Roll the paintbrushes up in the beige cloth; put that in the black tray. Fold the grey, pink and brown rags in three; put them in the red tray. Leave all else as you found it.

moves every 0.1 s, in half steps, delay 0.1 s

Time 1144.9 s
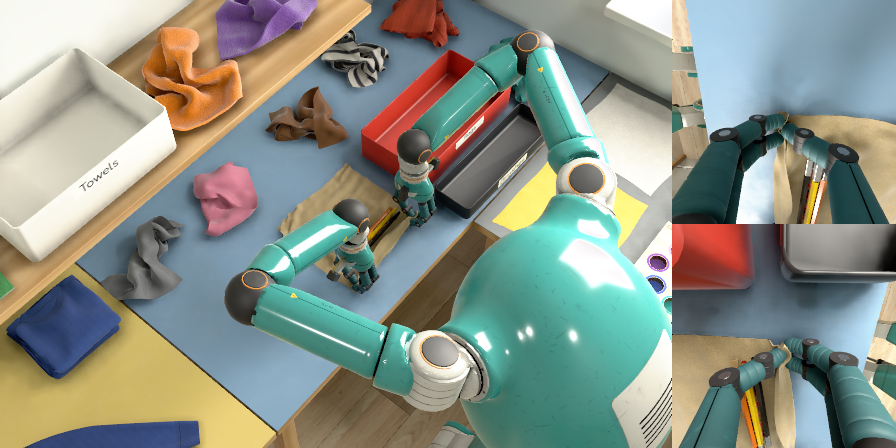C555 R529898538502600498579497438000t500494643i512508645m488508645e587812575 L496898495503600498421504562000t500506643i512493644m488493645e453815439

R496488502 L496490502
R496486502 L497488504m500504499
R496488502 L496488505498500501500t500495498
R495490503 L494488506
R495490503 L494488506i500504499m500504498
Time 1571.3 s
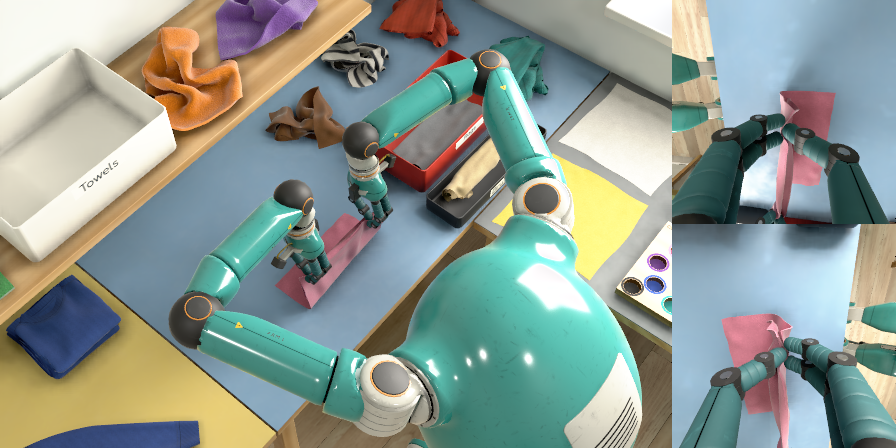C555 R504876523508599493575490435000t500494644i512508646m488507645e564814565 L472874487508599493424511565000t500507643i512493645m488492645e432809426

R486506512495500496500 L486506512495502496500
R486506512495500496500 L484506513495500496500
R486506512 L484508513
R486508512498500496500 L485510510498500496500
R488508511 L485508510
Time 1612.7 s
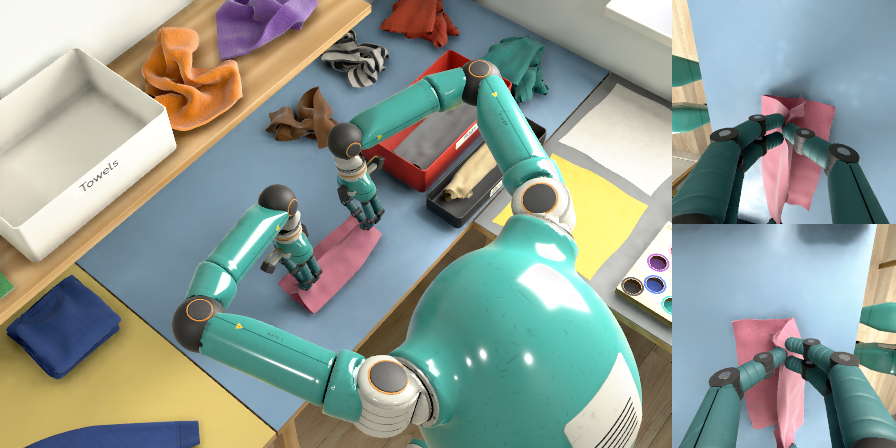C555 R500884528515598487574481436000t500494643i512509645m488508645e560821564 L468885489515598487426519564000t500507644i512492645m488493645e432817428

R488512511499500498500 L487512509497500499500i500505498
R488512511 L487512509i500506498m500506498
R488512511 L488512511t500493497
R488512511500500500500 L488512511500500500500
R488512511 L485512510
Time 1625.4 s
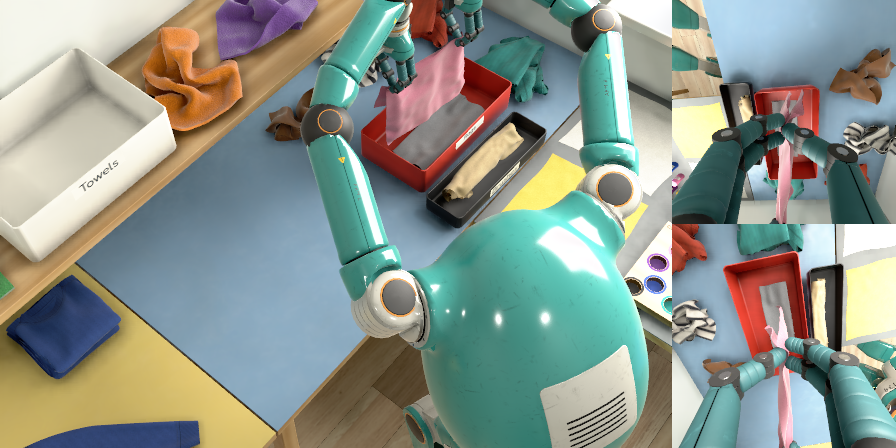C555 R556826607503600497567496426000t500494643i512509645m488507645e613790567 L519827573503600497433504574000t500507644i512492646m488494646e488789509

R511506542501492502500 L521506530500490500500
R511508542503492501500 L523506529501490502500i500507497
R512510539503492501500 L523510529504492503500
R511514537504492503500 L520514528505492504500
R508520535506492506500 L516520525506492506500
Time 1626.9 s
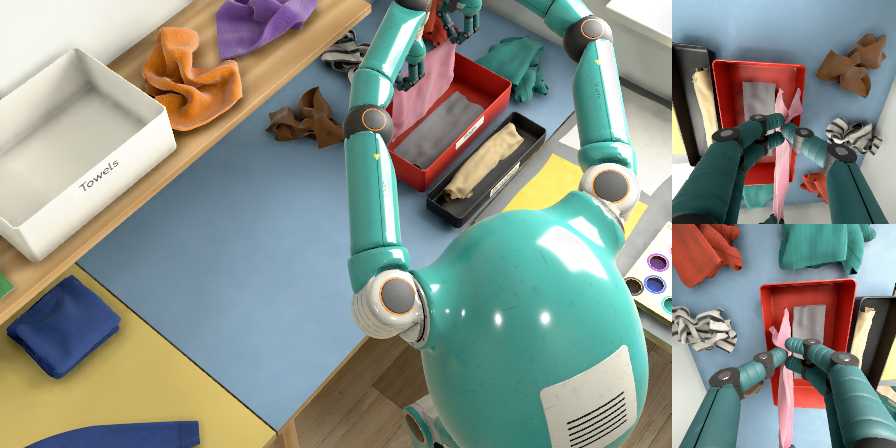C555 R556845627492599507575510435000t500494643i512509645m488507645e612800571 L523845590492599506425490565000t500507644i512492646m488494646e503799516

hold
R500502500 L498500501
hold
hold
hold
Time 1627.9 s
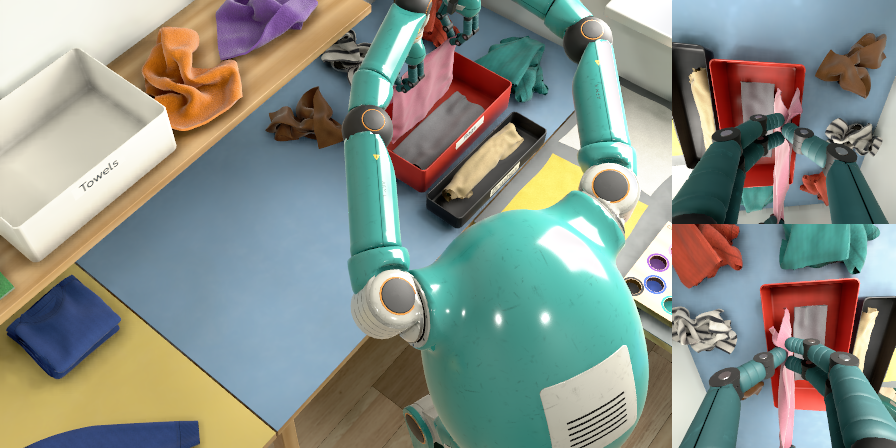C555 R556846627492599507575510435000t500494643i512509645m488507645e612801571 L522845590492599507425490565000t500507644i512492646m488494646e503799516

hold
hold
hold
hold
hold
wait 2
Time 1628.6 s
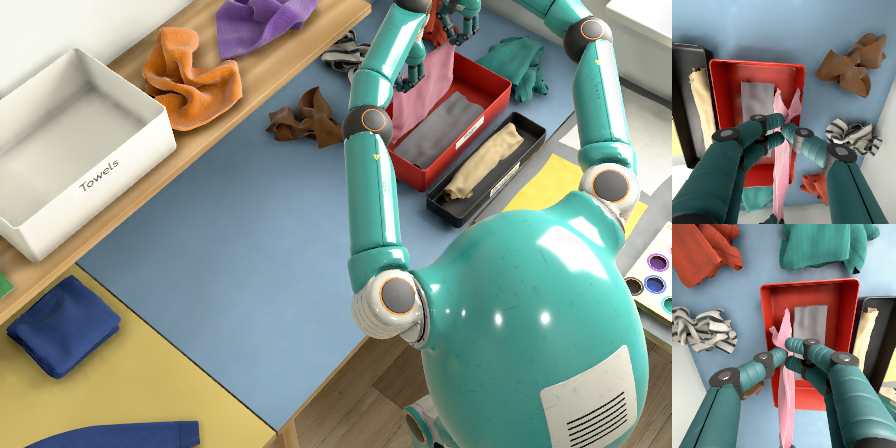C555 R556846627492599507575510435000t500494643i512509645m488507645e612801571 L522845590492599507425490565000t500507644i512492646m488494646e503799516

hold
R504504498 L503504496
R507510496499500498500 L506510494499500498500
R510516492498500496500 L508516493498500496500
R513520491498500496500 L510520490497500495500
R515522490498500496500 L512522489
R515522490496500497500 L514522488498500496500
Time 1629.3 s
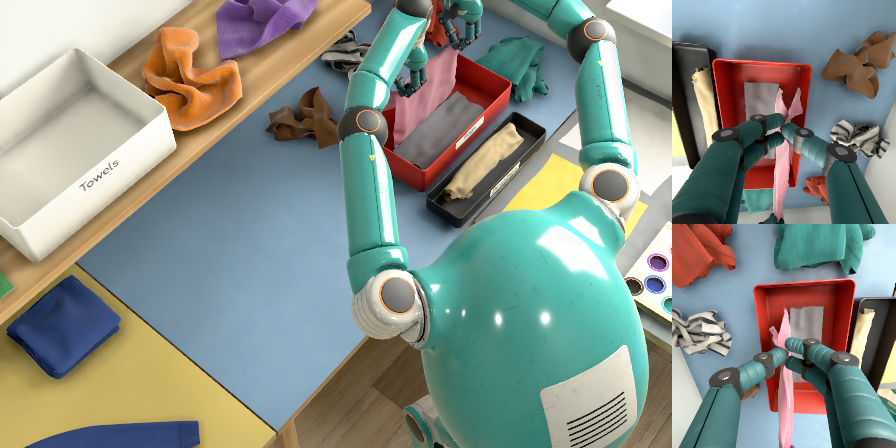C555 R558850625494600506575508435000t500494643i512509645m488507645e616802571 L524849588494600505425492565000t500507644i512492646m488494646e500800516

R517522489496500497500 L514522488
R516522487 L514522488498500496500
R516520487498500496500 L516520487496500497500
R516520487 L516520487
R517520489 L516520487499500498500
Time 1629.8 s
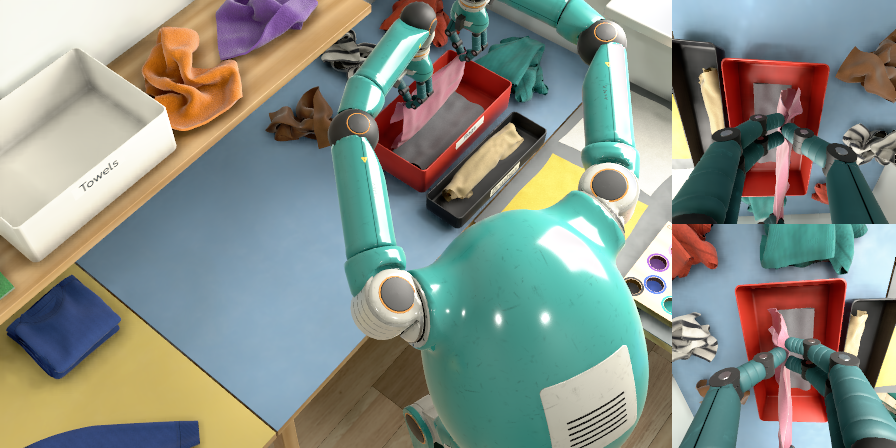C555 R562856621497600504576505435000t500494643i512509645m488507645e621804572 L529855584497600503425495565000t500507644i512492646m488494646e497802516

R516520487497500499500 L515520485498500496500
R516520487496500497500 L515520485
R516520487 L514520488
R516522487499500498500 L514520488499500498500
R517520489498500496500 L516520487496500497500
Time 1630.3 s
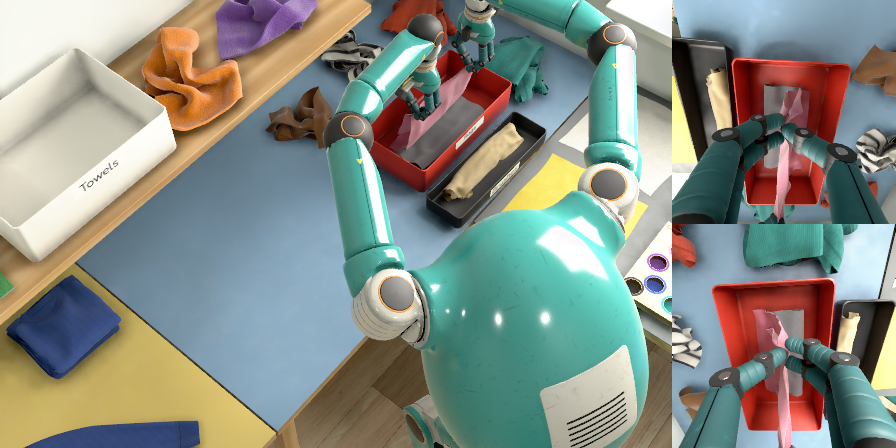C555 R567861618498600502576503435000t500494643i512509645m488507645e627806571 L533860581498600502425497566000t500507644i512492646m488494646e494804516

R516520487 L516522487496500497500
R516520487497500499500 L516522487
R516520487497500499500e512496498 L515520485499500498500
R516520487498500496500e511500499 L516520487498500496500
R516520487e515506499 L514520488
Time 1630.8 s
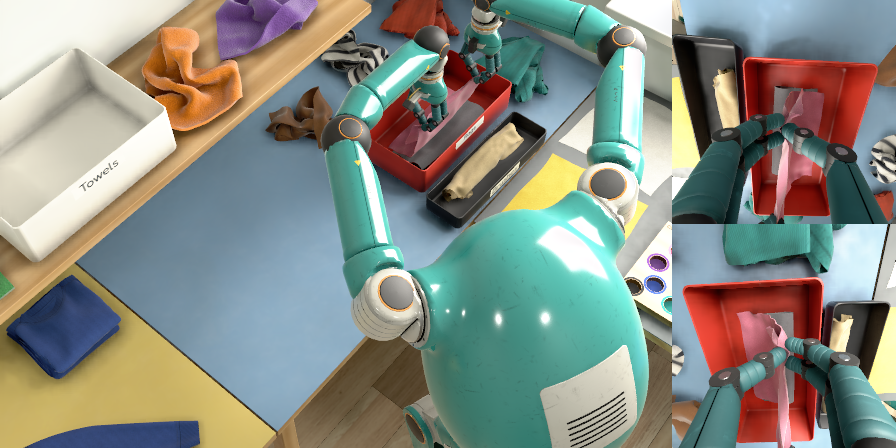C555 R571867614500600500576500435000t500494643i512509645m488507645e631806570 L537866577500600500425500566000t500507644i512492646m488494646e493807517

R517522489497500499500e515508499 L516522487499500498500
R517522489497500499500e514504497 L516522487497500499500
R514520488498500496500 L513520486496500497500
R512514489 L512514489
R510510492 L508510493
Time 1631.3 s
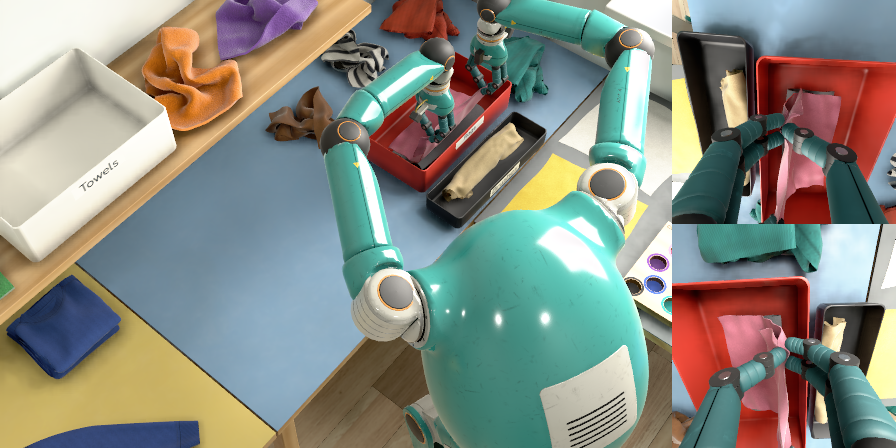C555 R575872611503600498576497435000t500494643i512509645m488507645e635808570 L541871574502600498424503565000t500507644i512492646m488494646e492809517

L504506495
hold
hold
hold
L500500500
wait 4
R500498500 L500496500
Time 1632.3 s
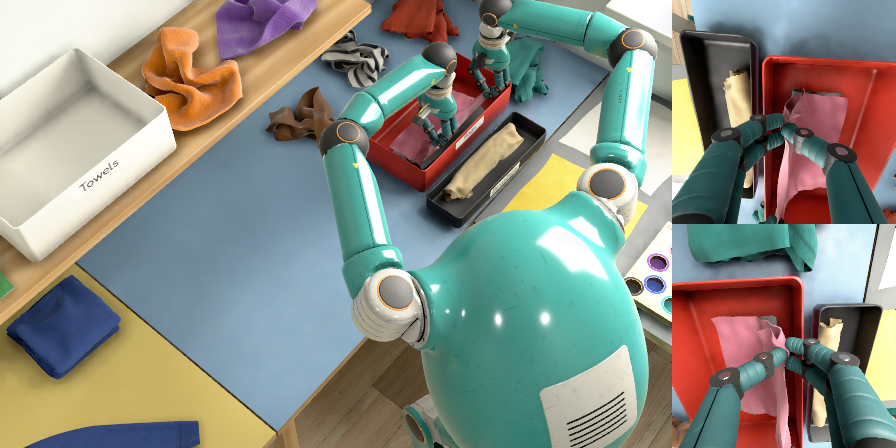C555 R576873610503600498576497435000t500494643i512509645m488507645e635808569 L542872573502600498425503566000t500507644i512492646m488494646e492810517

R500494500 L500492500
R502488499 L501488497
R502486499 L501484497
R502484499 L501482497
R502484499497502499500 L499482498499500498500
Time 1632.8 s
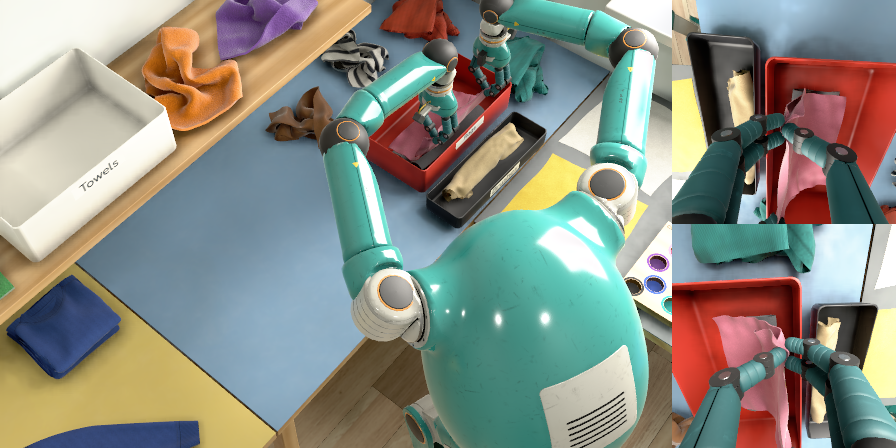C555 R576870610503600498576497435000t500494643i512509645m488507645e636807569 L542869573503600498425503566000t500507644i512492646m488494646e492808517

R502484499 L499482498
R499486498 L500482500
R502490499 L500486500
R502492499 L501490497
L499494498
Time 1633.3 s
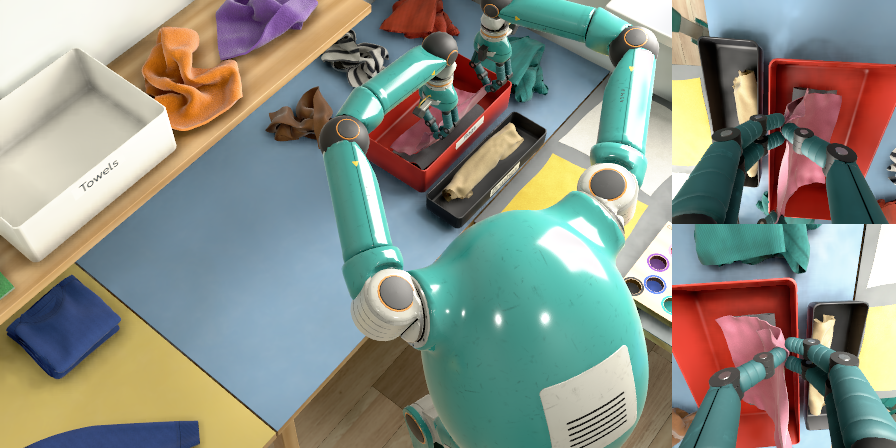C555 R576867609503600497575496434000t500494643i512509645m488507645e635806569 L542865572503600498425504566000t500507644i512492646m488494646e492806516

hold
hold
hold
L500500500
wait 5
R500496500 L502498499
R502492499 L502494499
R504488500 L504490498
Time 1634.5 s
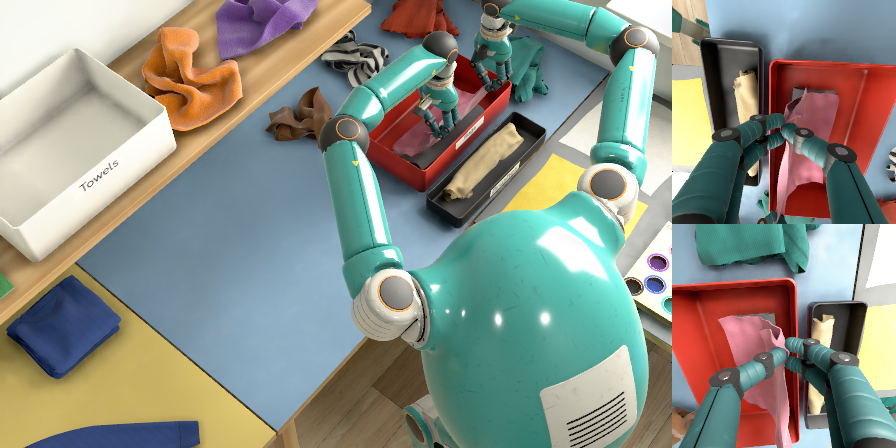C555 R576866609503600497575496434000t500494643i512509645m488507645e636805569 L543864572503600498425504566000t500507644i512492646m488494646e493806516

R504486498501498502500 L504488498499498503500
R504488498 L504490498
R504492498 L504494498500500500500
hold
hold
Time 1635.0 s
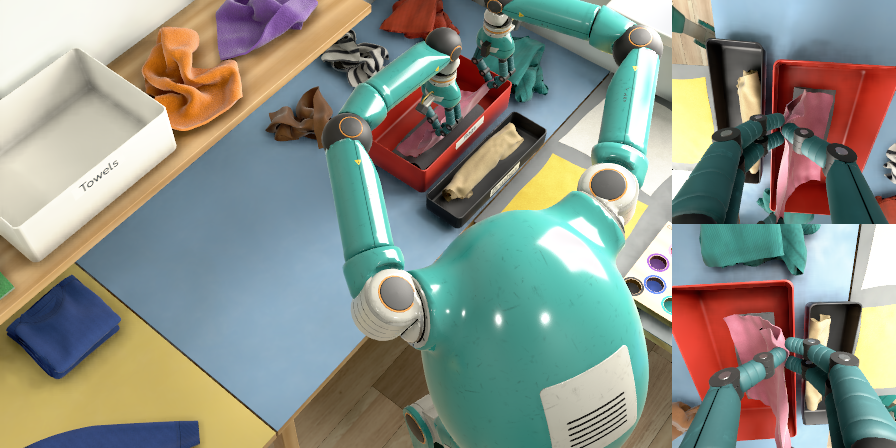C555 R577864609502600498576497435000t500494643i512509645m488507645e637805568 L543862572502600498424503565000t500507644i512492646m488494646e494804516

hold
hold
hold
R500504500 L497504499
R500510500 L497510499
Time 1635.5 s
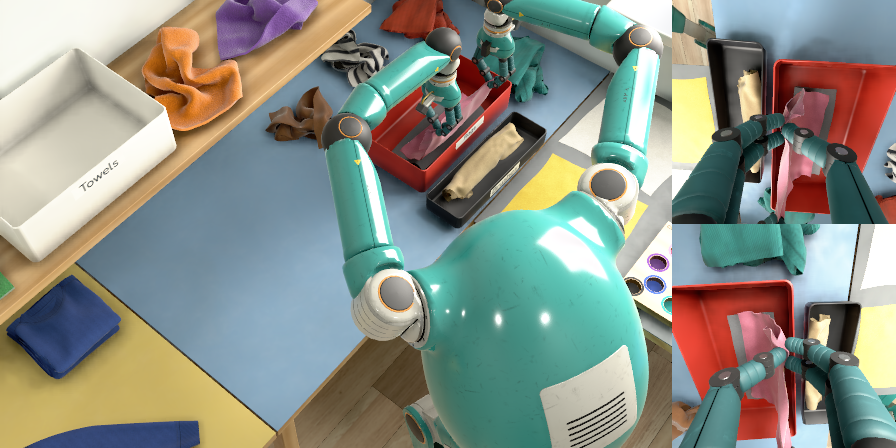C555 R577864609502600498576497435000t500494643i512509645m488507645e637805568 L543862572503600498424504565000t500507644i512492646m488494646e493805516

R500516500 L498516501
R499520503 L498520501
R499522503 L498522501
R500522500 L497522499
R500522500 L499522498
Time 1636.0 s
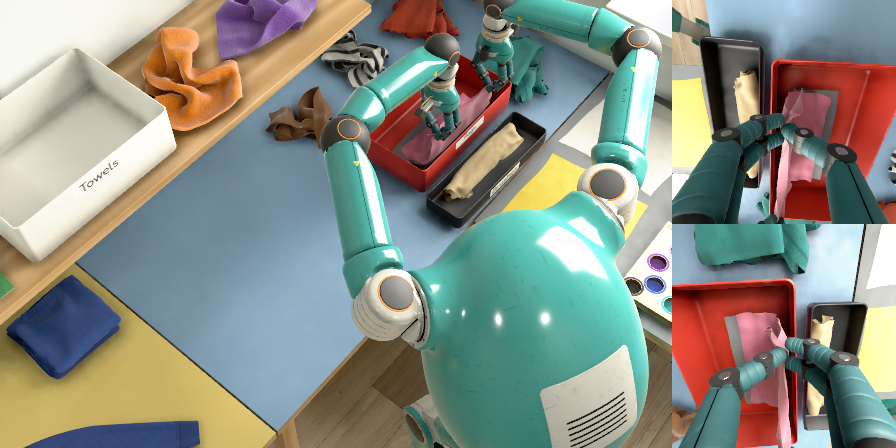C555 R577869609502600498576497435000t500494643i512509645m488507645e637807569 L543868572503600498424504565000t500507644i512492646m488494646e493807517

R500520500501502497500 L500522500
R498516501 L498518501
R498512501500500500500 L497512499
R501506502 L499506498
R503502501 L500502500
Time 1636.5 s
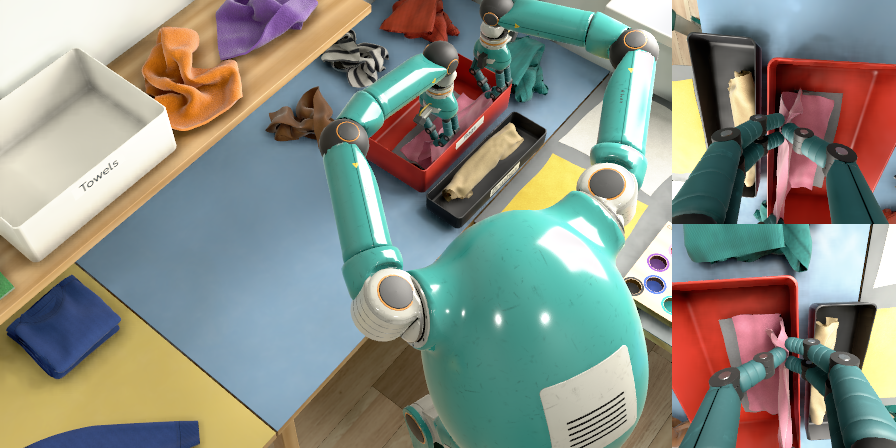C555 R576873609503600498575496434000t500494643i512509645m488507645e636808569 L543872572503600498424504565000t500507644i512492646m488494646e492809517

hold
hold
hold
hold
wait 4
R498502501499500498500 L500504500499500498500
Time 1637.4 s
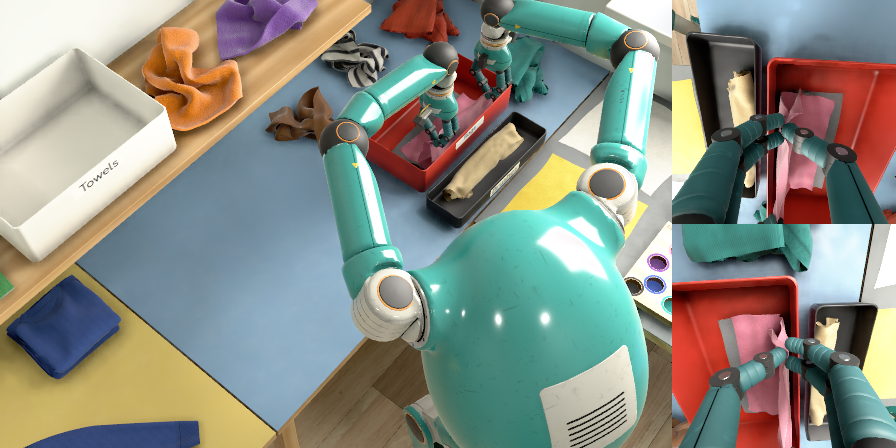C555 R577873609503600498575496434000t500494643i512509645m488507645e636808569 L543872572503600498424504565000t500507644i512492646m488494646e492809517

R496506502498500496500 L498508501496502497500
R496510505494500494500 L496514505495502496500
R494512506494500494500 L494516506494500494500
R492514507494500494500 L492516507494500494500
R492514507494500494500 L490514508494500494500
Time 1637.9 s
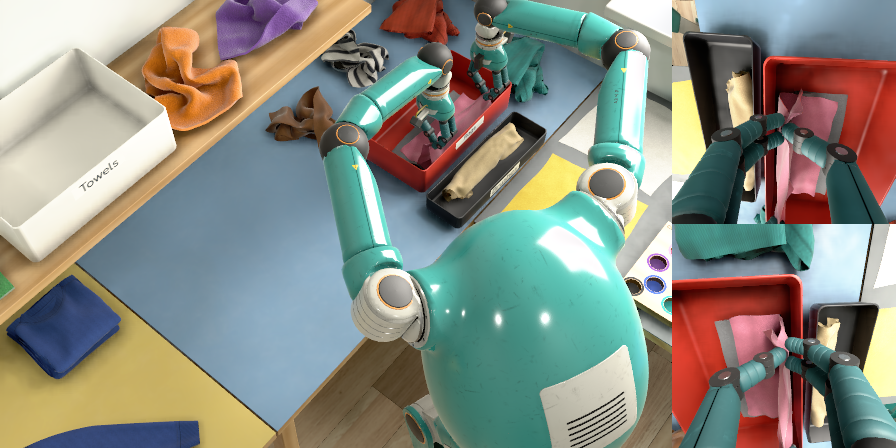C555 R575876610508600494575490435000t500494643i512509645m488507645e631810571 L542875573507600493425509566000t500507644i512492646m488494646e492813518

R490514508495500496500 L489516508494500494500
R489512508497500495500 L489516508497500495500
R490512510497500495500 L489514508498500496500
R490512510 L489514508498500496500
R491514509497500499500 L489514508
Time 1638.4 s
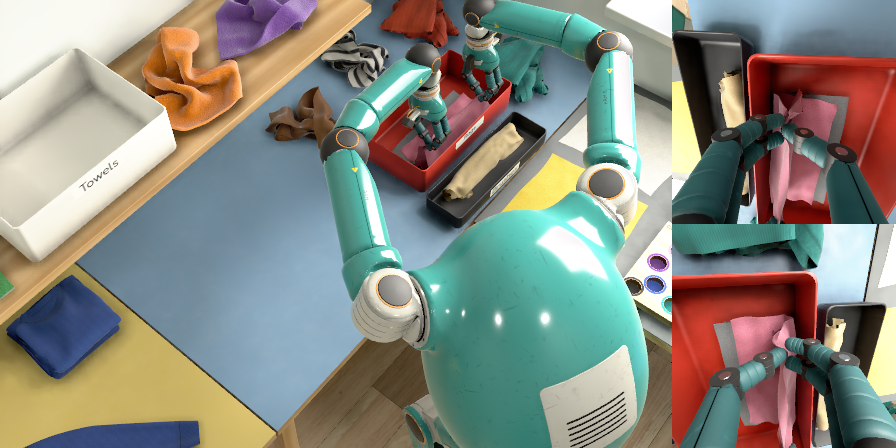C555 R573879612512599490574485435000t500494643i512509645m488507645e624812573 L539879575512599490426515565000t500507644i512492646m488494646e492817518

R491514509 L490512510497500499500
R489512508499500498500 L488512511
R487512509 L489514508
R488512511 L487514509
R490512510 L490512510499498498500
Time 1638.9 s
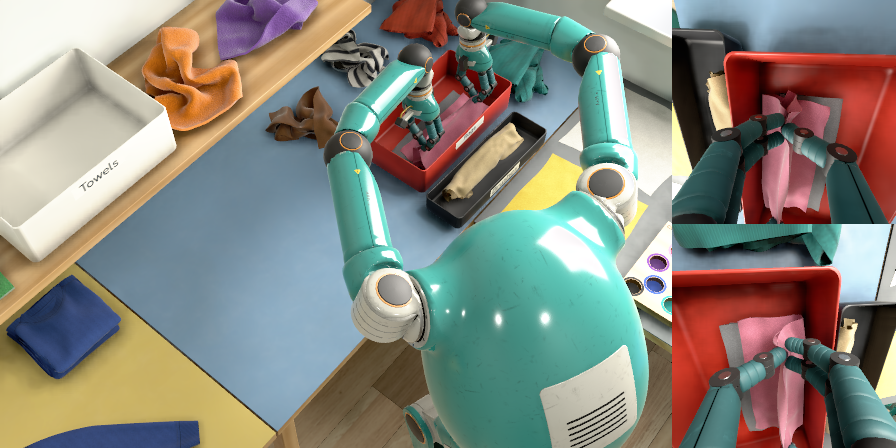C555 R570883615513599489574483435000t500494643i512509645m488507645e618815574 L535883578512599489426517565000t500507644i512492646m488494646e494820519

R490512510 L490512510
R490510510499500498500 L489512508
R489510508 L487510509
R487510509 L486510512
R488510511 L488510511
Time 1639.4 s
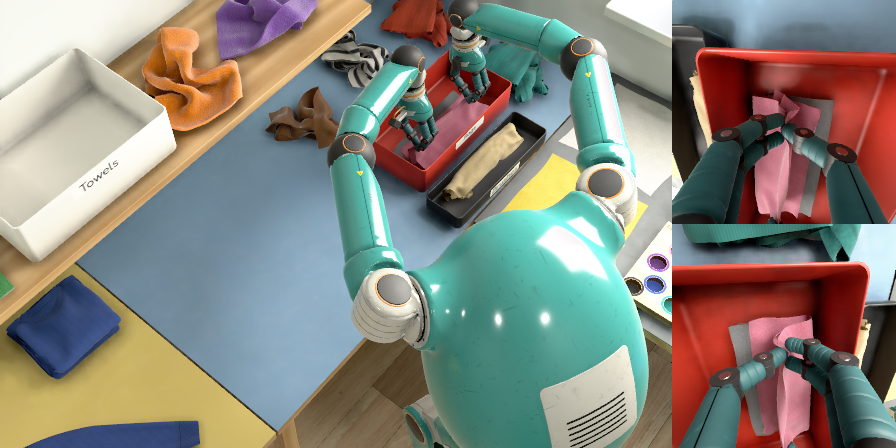C555 R567885618513598488574482435000t500494643i512509645m488507645e613817574 L533886581513598488426517565000t500507644i512492646m488494646e496822519

R490510510 L488510511
R490510510 L487510509
R488510511501500502500 L487512509501500502500
R488510511 L488512511
R488510511503500501500 L490510510501500502500
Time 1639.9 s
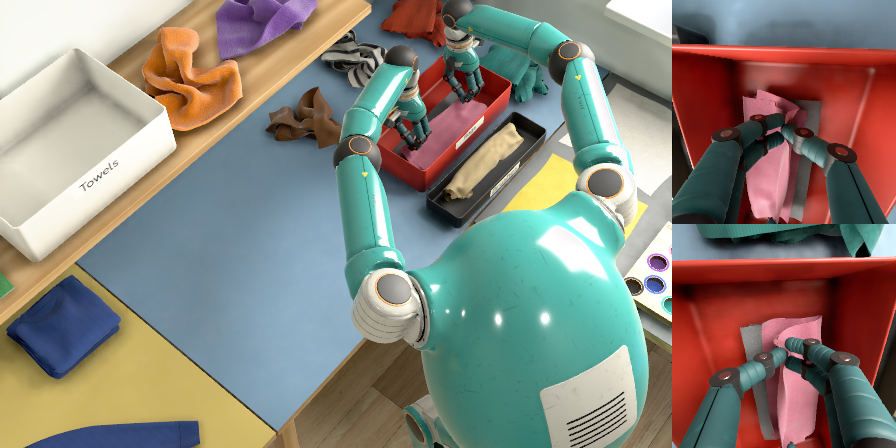C555 R564888620513598488574483435000t500494643i512509645m488507645e607820574 L529889584512599489426517565000t500507644i512492646m488494646e499824519

R491508509503500501500 L490508508
R494506506 L492504507503500501500
R497502504501500502500 L496502505
R498500501
hold
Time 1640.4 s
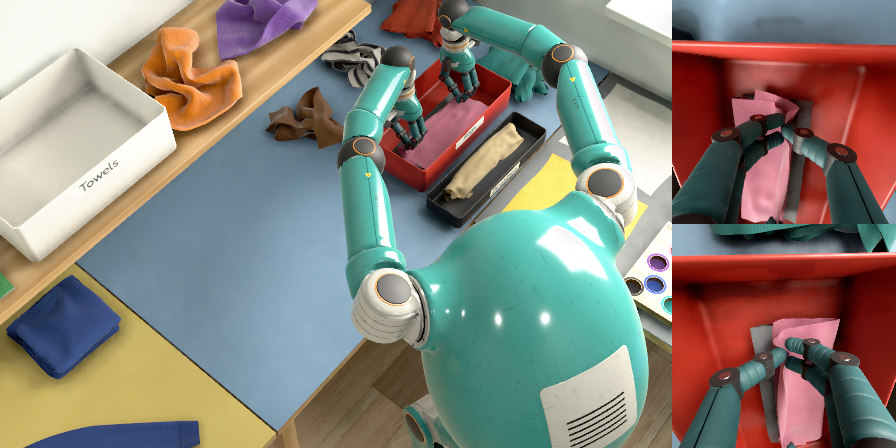C555 R562889622512599490575484435000t500494643i512509645m488507645e605821574 L528890585512599490426516565000t500507644i512492646m488494646e500825520

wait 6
R498502501 L498502501
R497504504
R496504505 L496504502
R496504505 L496504502
L497504499498500501500
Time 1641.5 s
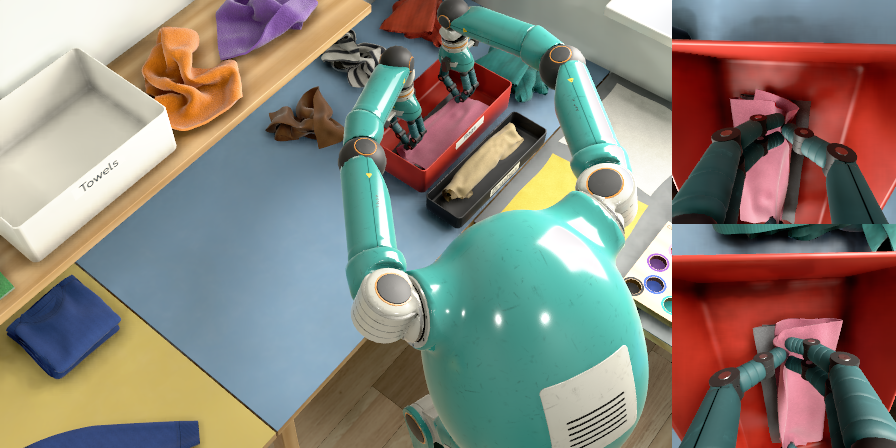C555 R561890623512599490575484435000t500494643i512509645m488507645e604822574 L527890586512599490426516565000t500507644i512492646m488494646e501826520

hold
L500500500
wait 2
Rt500505498
Rt500504499i500496499m500496499 Lt500496498i500504498m500504498
Rt500502500i500498500m500498500 Lt500502500i500499500m500499500
Rt500496501i500502500m500503500 Lt500507501i500495501m500494501
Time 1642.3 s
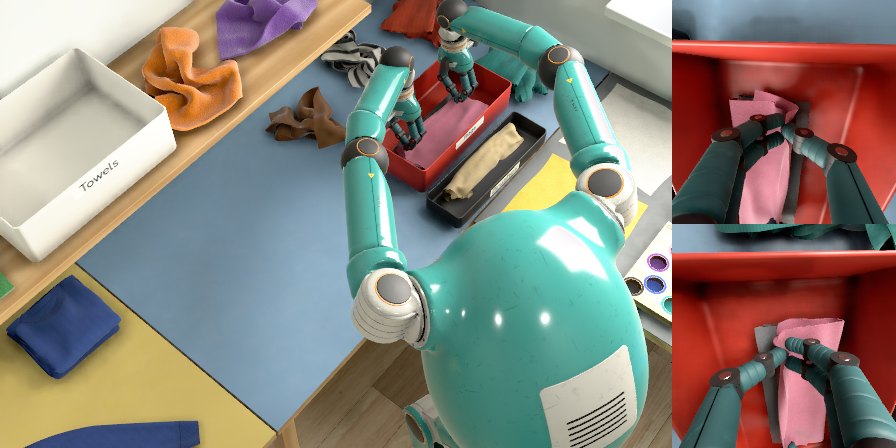C555 R561890623512599490575484435000t500493644i512509646m488508646e603822574 L527891585511599489426516565000t500507644i512492646m488493646e502826520

Rt500492502i500504501m500506501 Lt500509501i500493501m500492501
Rt500491502i500505501m500507501 L501500502502498499500t500507501i500495501
Rt500492501i500506501m500506501 Lt500505500i500495500m500495500
R499498498t500496500
Ri500502500 L500500500t500501500i500498500
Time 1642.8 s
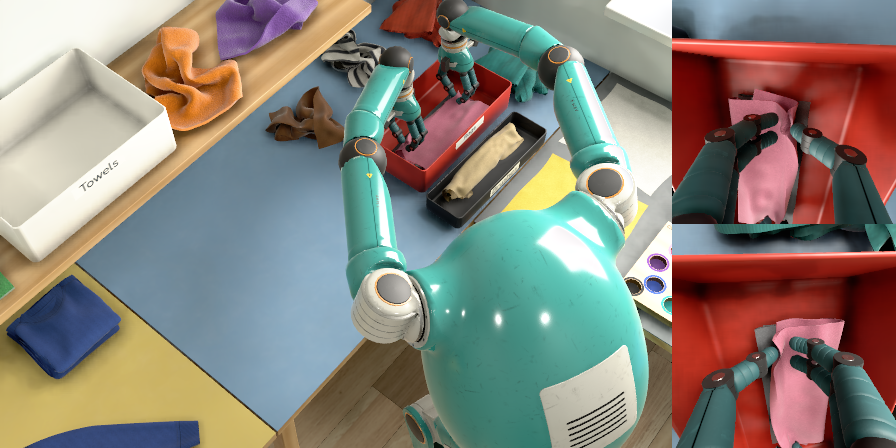C555 R561890623512599490575484435015t500483645i512515647m488515647e604822574 L527890586512599490425515564015t500517645i512485647m488485647e501826520

hold
hold
R500500500501500502500 L500500500501500502500
R498500501503500505500 L498500501502500504500
R499502503506500506500 L496498502506500506500
R497502504507500508500 L497500504507502508500
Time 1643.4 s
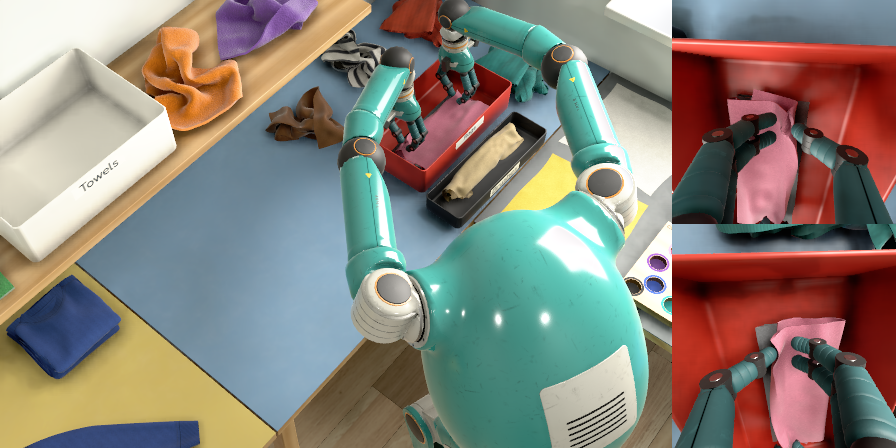C555 R561890623509599492575488435015t500483645i512516646m488516647e606821574 L527890586509599492425512565016t500517645i512484647m488484647e499825519

R497500504507500508500 L497500504507502508500
R496500502507500508500 L499500503507500508500
R496500502508500510500e523488501 L496498502508500510500
R496500502508500510500 L496500502508500510500
R497498504508500510500 L496500502508500507500
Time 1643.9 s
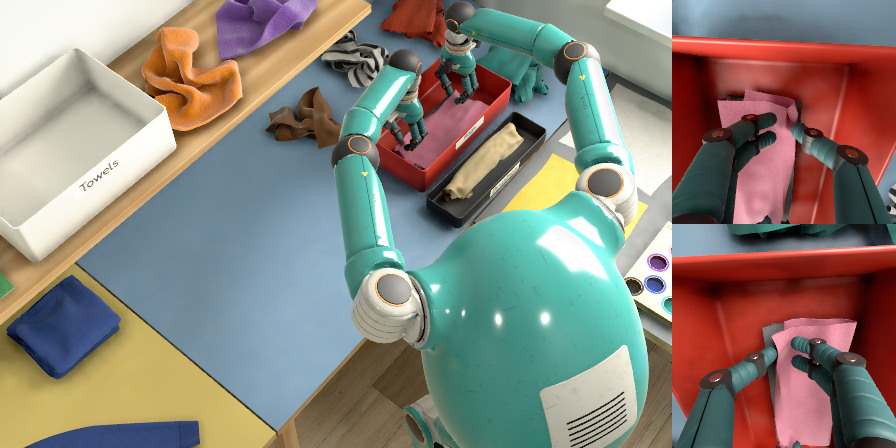C555 R560890624501600499576498434016t500483645i512516646m488516647e612819574 L526890587501600499425502566016t500517645i512484647m488484647e497823519

R498502501507500508500 L496500502507500508500
R498500501506500506500 L497500504506500506500
R498500501505500504500 L499500503505500504500
R499500503
hold
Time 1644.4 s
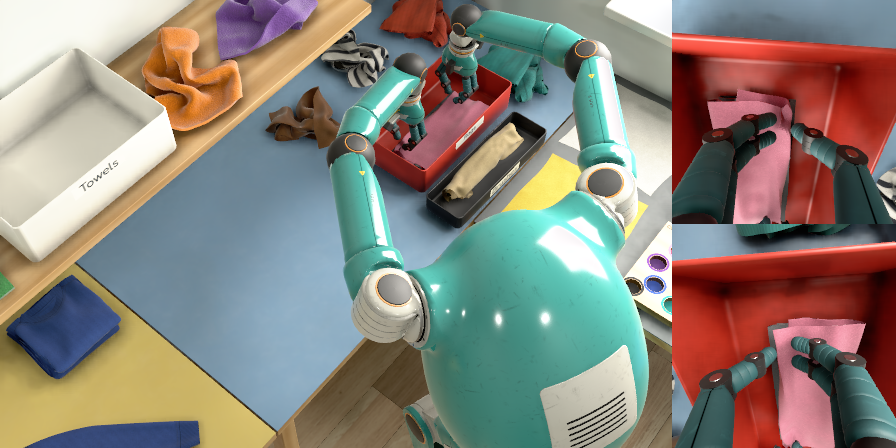C555 R559890624496600503576505435016t500483645i512516646m488516647e616819574 L525890587496600503425495566016t500517645i512484647m488484647e495821519

hold
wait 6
R502490499 L502490499
R502478499497500499500 L502480499497500499500
R502466499496500497500 L503466496496500497500
R501460497495500496500t500498500i500502500m500502500 L504460495495500496500t500502500i500499500m500498500
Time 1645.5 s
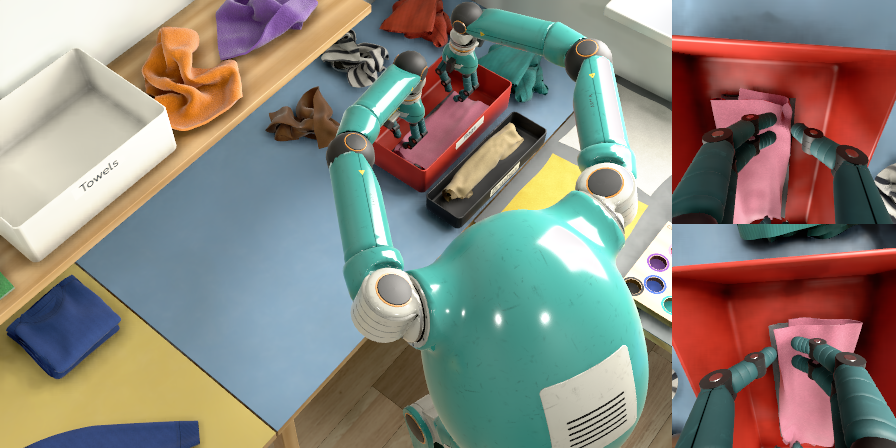C555 R559887624497600502575504435016t500483645i512516646m488516647e616817574 L525887587497600502425496566016t500517645i512484647m488484647e495820519

R503454496495500496500 L503456496495500496500
R506454494495500496500t500496500i500504500m500504500 L506456494495500496500t500504500i500496500m500496500
R510456492498500496500 L510454492
R511456492498500496500t500496500i500504500m500504500 L511456492499500498500t500504500i500496500m500496500
R511456492498500496500t500496500i500504500m500504500 L510456490498500496500t500504500i500496500m500496500
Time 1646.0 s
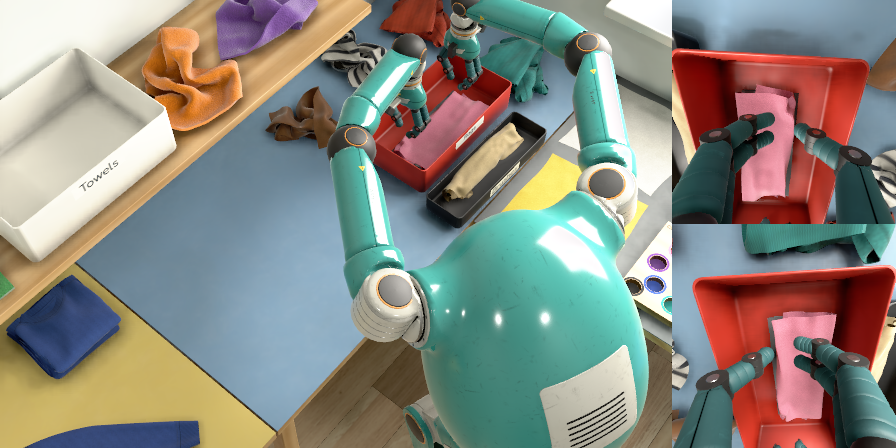C555 R561875623500600499576499434023t500479645i512519646m488519647e616811573 L527875586500600499425501566023t500521645i512481647m488481647e496813518

R511458492498500496500t500496500i500504500m500504500 L509458491t500504500i500496500m500496500
R508466493i500503500m500503500 L510466492497500499500t500503500i500496500m500497500
R506474494497500499500m500502500 L508476493497500499500
L504488498i500499500
R500496500 L500496500
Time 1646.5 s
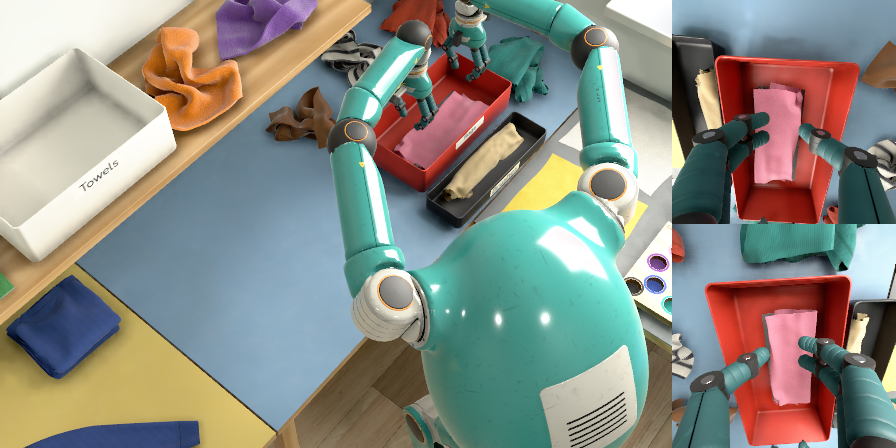C555 R564866621502600497575497434032t500475645i512524647m488524647e617808573 L529866584502600498424503565032t500525645i512476647m488476647e496809518

L500500500
hold
hold
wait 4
L489500492503506501500
L476500481504512503500t500499500i500501500m500501500
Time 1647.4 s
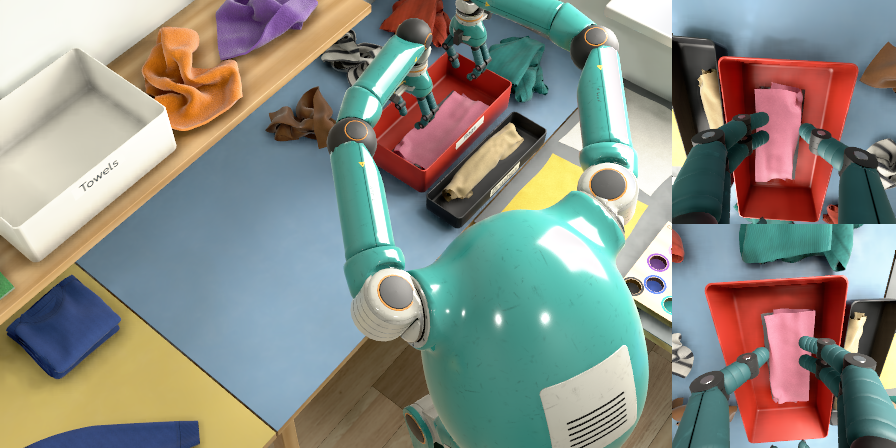C555 R563866621502600497575497434032t500475645i512524647m488524647e617808573 L529866583502600498425503566032t500525645i512476647m488476647e494809517

L459502470507520505500
L450502463508524507500
L447502461508526507500t500497499i500503499m500503499e422480465
L447504461508528507500t500498500i500502500m500502500
L445508466509528509500t500497499i500503499m500502499
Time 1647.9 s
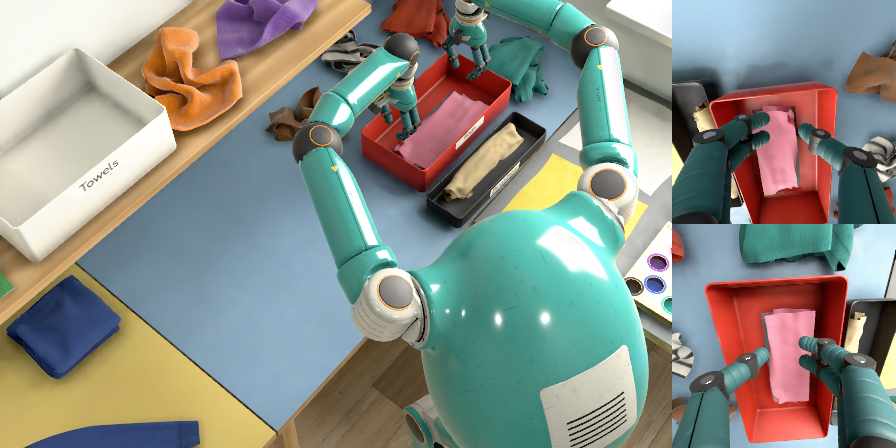C555 R563866621502600497575497434032t500475645i512524647m488524647e617807573 L517867575497600505440494580029t500523645i512477646m488478646e474804510

L444516473510528506500t500498500i500502500m500502500
L443524483509530504500
L440530490509530504500t500496499i500504499m500504499
L441534491509528504500t500501500i500500501m500499500
L442532493509528504500t500497500i500502500m500502500
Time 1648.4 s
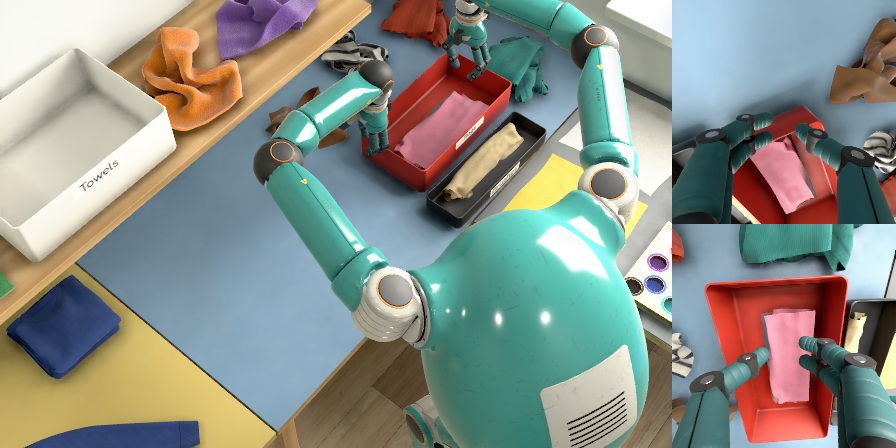C555 R563866621502600497575497434032t500475645i512524647m488524647e617808573 L502873570495599516464483592022t500520644i512481646m488481646e458807500

L443532499509528504500t500499501i500502501m500501501
L447530508511528503500t500499500i500502499m500501500
L455526522510528501500t500496499i500505499m500504499
L461522537508528502500t500501500i500501500m500499500
L468520550508526502500t500498500i500502500m500502500
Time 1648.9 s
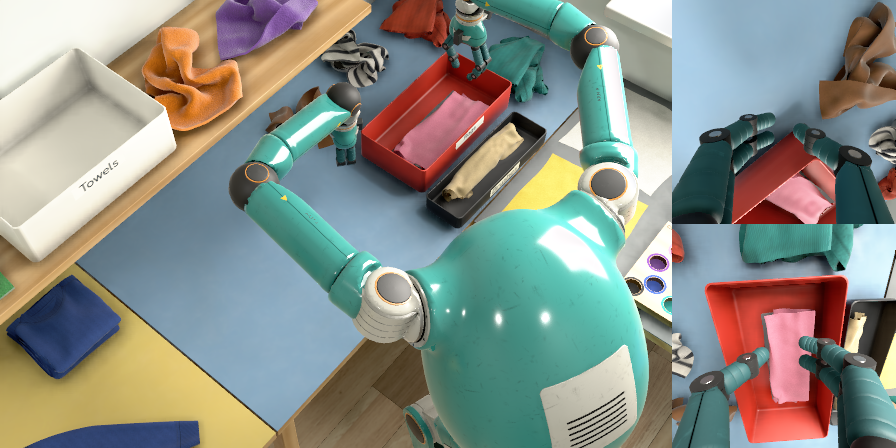C555 R563866621502600497575497434032t500475645i512524647m488524647e617808573 L488880572498597526490474596017t500518644i512484646m488483646e451813494

L472520557507526501500t500499501i500501501m500501501
L472520557507524501500t500499500i500501500m500500501
L474520557507522501500t500496499i500504499m500503499
L480522559506516499500t500499500i500501500m500501500
L486522558504510500500t500496499i500503499m500504499
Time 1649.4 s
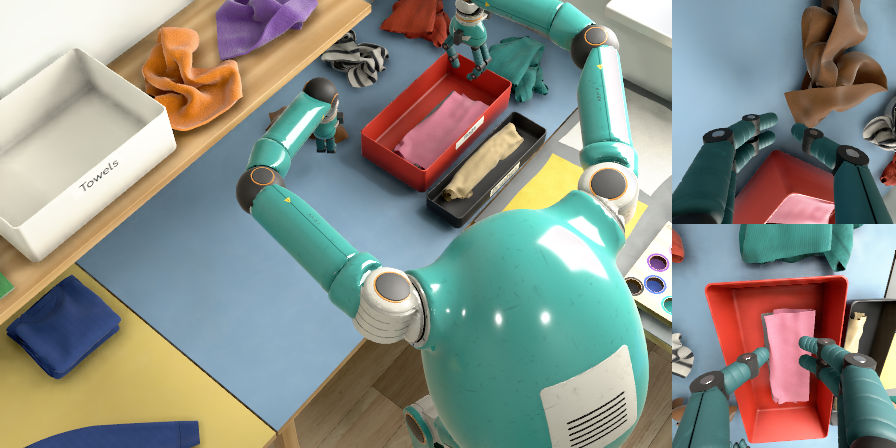C555 R563866621502600497575497434032t500475645i512524647m488524647e617808573 L480886588504595531512468594013t500515644i512486646m488484646e456821500

L490518549t500501500i500499500m500500501
L494512535501502502500t500497499i500503499m500503499
L498508517t500501500i500499500m500499500
Lt500497500i500502500m500503499
L498500501t500494499i500504499m500505499
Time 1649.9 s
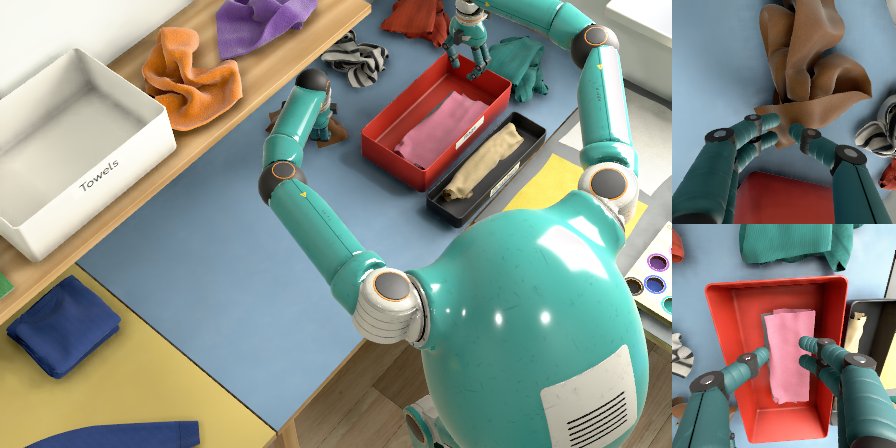C555 R563866621502600497575497434032t500475645i512524647m488524647e617808573 L479890597505595532515468593010t500514644i512487646m488486646e463825505

Lt500494498i500505499
Lt500504501i500497501m500498501
Lt500506502
hold
hold
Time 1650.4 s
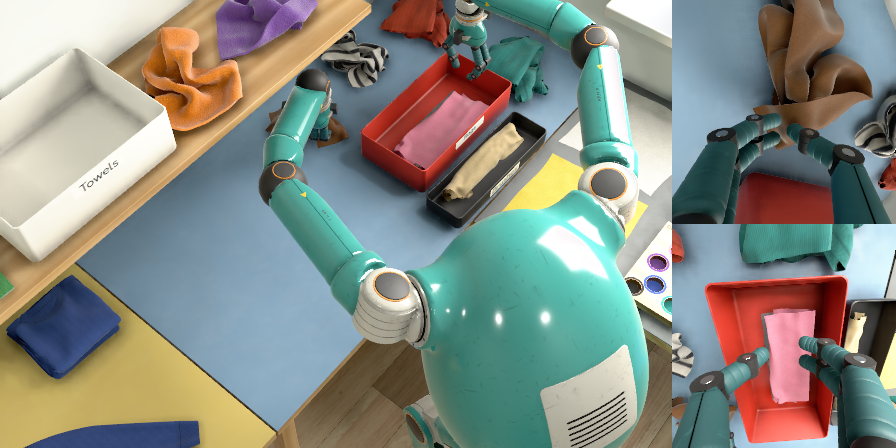C555 R563866621502600497575497434032t500475645i512524647m488524647e617808573 L479890597505595532515467593010t500514645i512487646m488487646e463825505

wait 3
L500502500
L500508500
L500514500
L502516499
L501516497
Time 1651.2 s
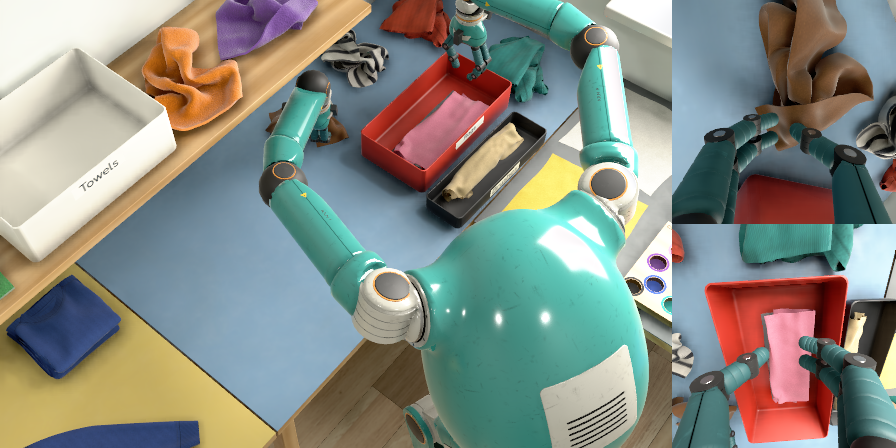C555 R563866621502600497575497434032t500475645i512524647m488524647e617808573 L479892597505595532515467593012t500515645i512486646m488486646e463826505

L501516497
L500514500
L501510502
L500506500
hold
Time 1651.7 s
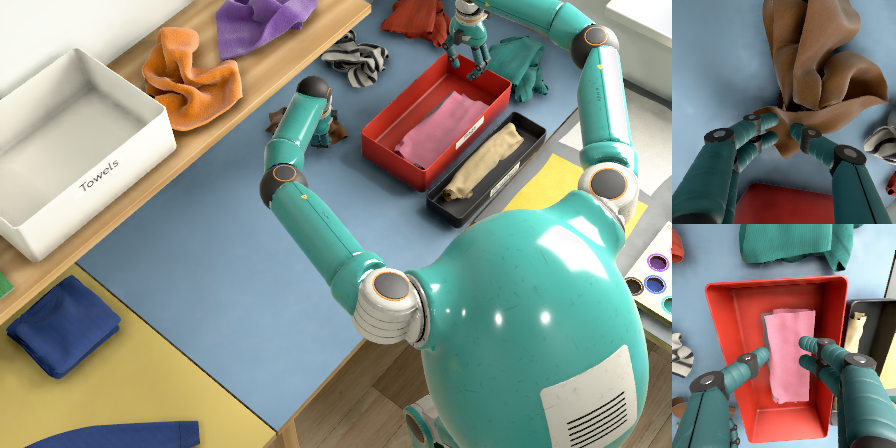C555 R563866621502600497575497434032t500475645i512524647m488524647e617808573 L479895597505595532515467593012t500515645i512486646m488486646e463828505

hold
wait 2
L500502500
L500504500
L500506500
L500508500
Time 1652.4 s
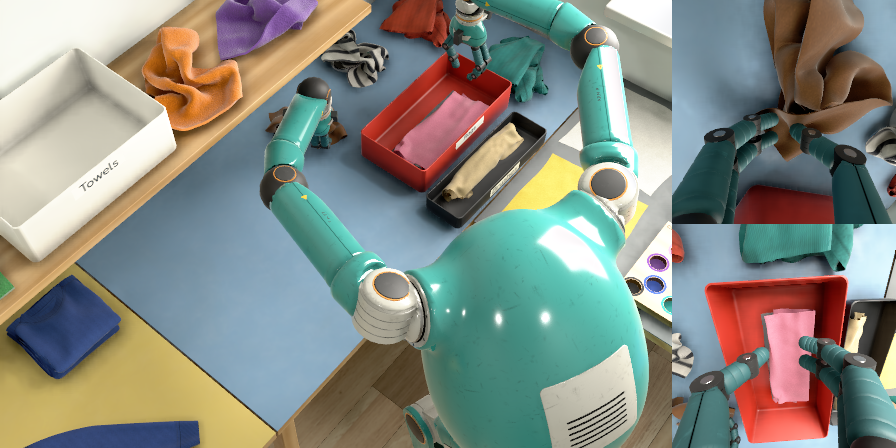C555 R563866621502600497575497434032t500475645i512524647m488524647e617808573 L479896597505594532515467593012t500515645i512486646m488486646e463828505

L500508500
L500508500
L500508500
L499510498
L500500500
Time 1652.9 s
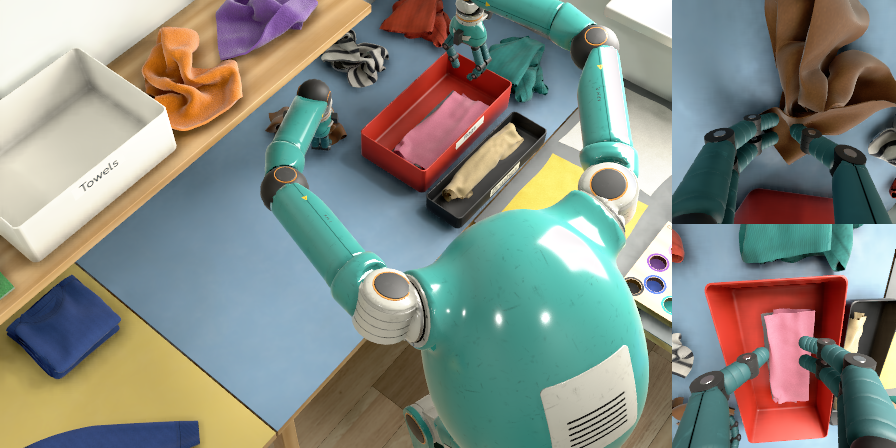C555 R563866621502600497575497434032t500475645i512524647m488524647e617808573 L479897597505594532515467593011t500515645i512487646m488487646e463829505

Lt500501501m500498501
Li500498501
hold
hold
Lt500499500
hold
hold
Lt500500499m500498501
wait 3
Li500498501
L498502496500498500500
